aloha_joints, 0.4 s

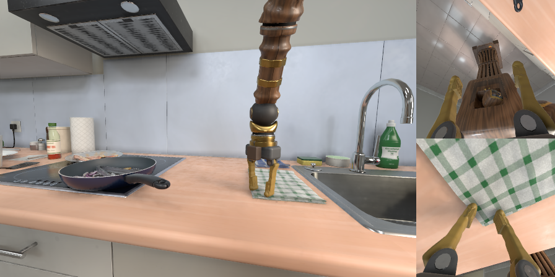R joints 138 16 -31 103 18 -33 49, 397 -478 920, -1 0 -100, -99 12 1, 36. L joints 154 -2 61 77 -23 -88 59, 360 -48 1242, 0 1 -100, 0 -100 -1, 100. Torso joints 390. Camera 157 -61 1098, 74 -66 -9, -67 -75 1
[2.687, -0.034, 1.064, 1.347, -0.396, -1.532, 1.036, 1.00, 2.403, 0.283, -0.535, 1.803, 0.311, -0.582, 0.854, 0.36, 0.390]

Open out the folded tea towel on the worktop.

[2.686, -0.036, 1.064, 1.344, -0.396, -1.533, 1.035, 1.00, 2.417, 0.160, -0.441, 1.925, 0.371, -0.518, 0.931, 0.36, 0.390]
